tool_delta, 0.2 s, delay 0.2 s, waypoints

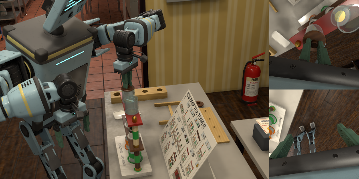R -262 739 1015, 0 100 0, -68 0 -74, 110. L -70 693 1313, 0 100 0, -60 0 -80, 16. Base. Camera 1055, -3 48 88, 100 6 0

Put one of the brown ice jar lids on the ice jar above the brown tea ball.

R500500499 L500500500500500499494 B500500500
